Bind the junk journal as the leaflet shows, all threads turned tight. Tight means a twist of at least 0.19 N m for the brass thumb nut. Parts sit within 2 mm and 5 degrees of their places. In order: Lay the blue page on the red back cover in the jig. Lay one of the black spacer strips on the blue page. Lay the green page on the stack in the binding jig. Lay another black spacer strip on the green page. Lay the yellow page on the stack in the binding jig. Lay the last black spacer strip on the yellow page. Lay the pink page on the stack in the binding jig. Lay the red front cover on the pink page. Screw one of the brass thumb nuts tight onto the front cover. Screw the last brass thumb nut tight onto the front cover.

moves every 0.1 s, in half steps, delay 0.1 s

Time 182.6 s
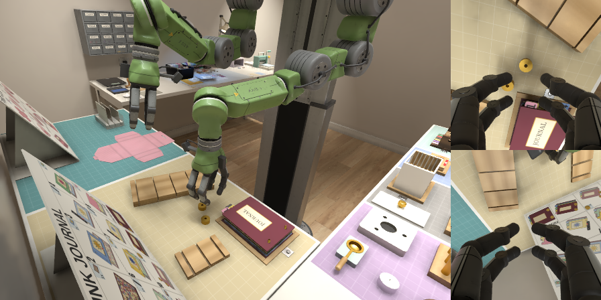C530 R450566394487597479535485407015t519484647i518516647m482516647r482484646e496533469 L494616386500600500559500580037t518527647i518474646m482474647r482526647e559536425

R500498500 L502542508
L504538507
L503530505
L502522503t500497500i500503500m500503500r500497500
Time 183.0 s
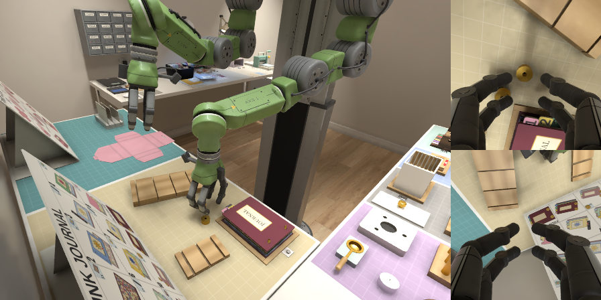C530 R450566394487597479535485407015t519484647i518516647m482516647r482484646e496533469 L494625387500600500559500580037t518527647i518474646m482474646r482526647e558539424

L503514501t500494500i500505500m500505500r500495500
L503512501
L503508501t500494500i500505500m500503501r500495500
Lt500495500i500500501m500503501r500495500
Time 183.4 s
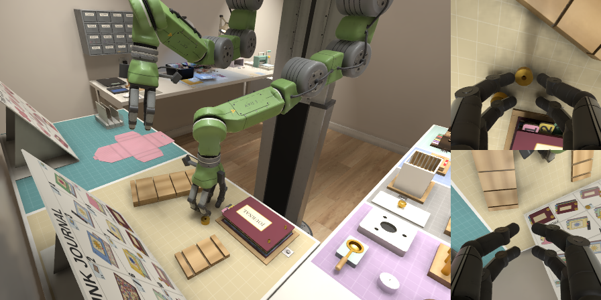C530 R450566394487597479535485407015t519484647i518516647m482516647r482484646e495533469 L494627387500600499559501580026t518520647i518479647m482480646r482521646e558540424

Lt500498499i500502499m500501500r500499499
Lt500495498i500508498m500507498r500493498
Lt500490496i500516494m500513495r500487495
Lt500486495i500520493m500518493r500482494
